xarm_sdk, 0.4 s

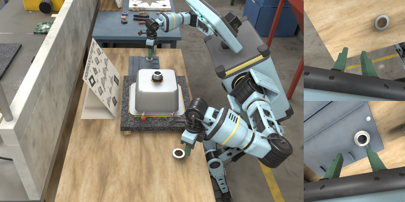R 489 -468 72, 0 0 -100, -27 -96 0, 56. L 371 486 190, 0 0 -100, -53 -85 0, 31. Base. Camera 580 1259 1076, -5 -77 -63, -100 4 3
right.set_servo_cartesian([489.3, -468.4, 71.6, 179.8, 0.2, -15.4])
right.set_gripper_position(434)
left.set_servo_cartesian([371.0, 485.6, 190.3, -180.0, -0.3, -31.8])
left.set_gripper_position(239)
base.move(0.0, 0.0, 0.0)

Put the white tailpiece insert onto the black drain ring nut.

right.set_servo_cartesian([490.4, -493.8, 59.2, 179.7, 0.0, -15.4])
left.set_servo_cartesian([371.0, 485.6, 190.3, -180.0, -0.2, -31.8])
base.move(-0.2, 0.1, 0.0)
